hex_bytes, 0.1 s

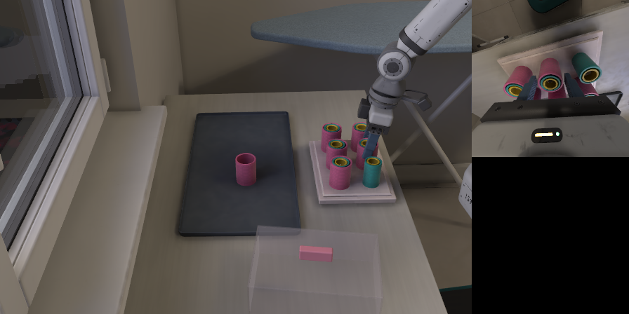R 282 744 1098, -17 98 3, -18 0 -98, 56. Camera 821, -2 57 82, 100 4 0

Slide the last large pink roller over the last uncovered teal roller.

7E3800763800800800722
